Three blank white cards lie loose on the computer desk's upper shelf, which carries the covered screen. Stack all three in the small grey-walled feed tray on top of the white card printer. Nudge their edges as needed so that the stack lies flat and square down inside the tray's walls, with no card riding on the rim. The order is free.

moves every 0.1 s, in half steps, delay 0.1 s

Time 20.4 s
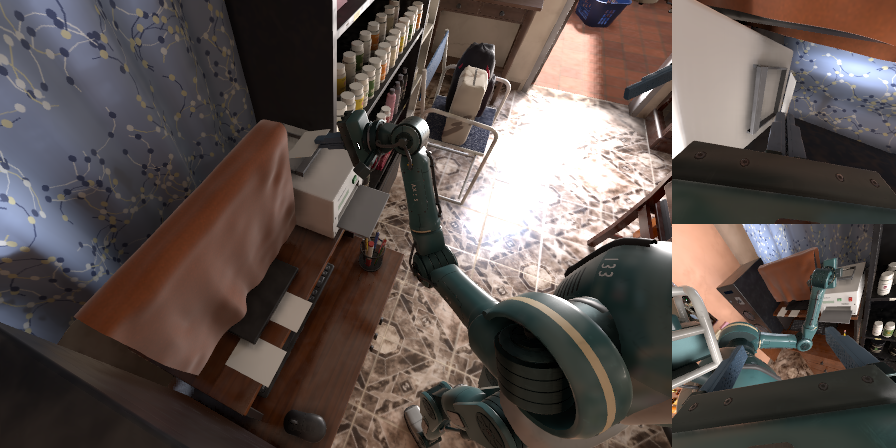C555 R624575357411538476483522596110e707620387 L489622400418541539463409518001e556660342

L478498513
L491500505501500498500
hold
hold
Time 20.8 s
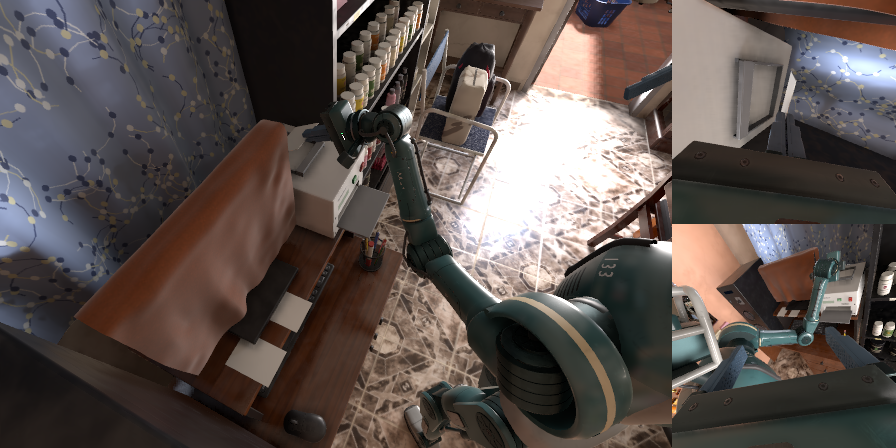C555 R625575357411538476483522596110e707620387 L485622403419544539461410519000e555658343

L491514505
L481528510
L477536510
L479534509
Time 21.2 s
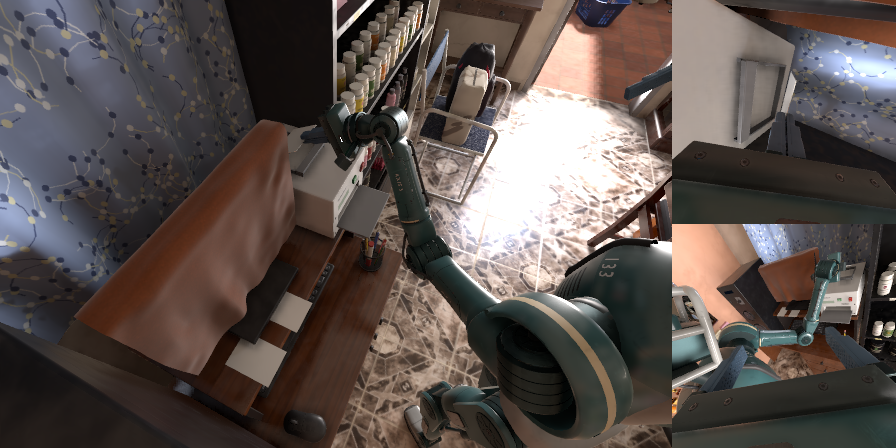C555 R625575357411538476483522596110e707620387 L483626404419544539461410519000e554660341

L485530509
L491526505498500499510
L495514502496500494500
L497504501496500490500
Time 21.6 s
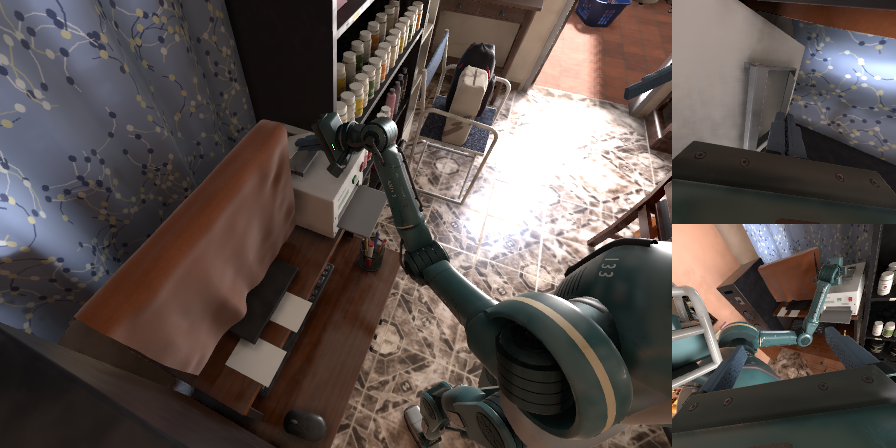C555 R625575357411538476483522596110e707620387 L480632406419545539460411520010e553661341

L500498500493500486500
L502500501490500481500
L500498500490500481500
L500500500492500484500
